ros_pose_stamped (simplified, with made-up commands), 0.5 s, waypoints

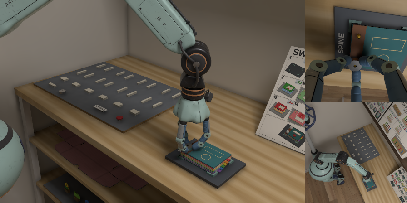R 379 -396 53, 0 -1 -100, -39 -92 1, 18, tips 0 -18 146, 13 7 146, -16 9 147. Base. Camera -264 -878 580, 64 62 -44, 70 -71 2
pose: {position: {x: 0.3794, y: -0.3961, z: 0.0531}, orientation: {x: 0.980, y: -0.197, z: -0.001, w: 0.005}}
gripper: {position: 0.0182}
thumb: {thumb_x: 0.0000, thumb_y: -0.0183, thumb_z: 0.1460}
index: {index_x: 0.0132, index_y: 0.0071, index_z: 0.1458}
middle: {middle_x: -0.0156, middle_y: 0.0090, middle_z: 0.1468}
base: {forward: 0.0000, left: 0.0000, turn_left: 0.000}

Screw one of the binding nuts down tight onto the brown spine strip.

pose: {position: {x: 0.3777, y: -0.3962, z: 0.0521}, orientation: {x: 0.709, y: -0.705, z: 0.006, w: 0.003}}
gripper: {position: 0.0032}
thumb: {thumb_x: 0.0000, thumb_y: -0.0079, thumb_z: 0.1413}
index: {index_x: -0.0016, index_y: 0.0049, index_z: 0.1398}
middle: {middle_x: -0.0014, middle_y: -0.0011, middle_z: 0.1390}
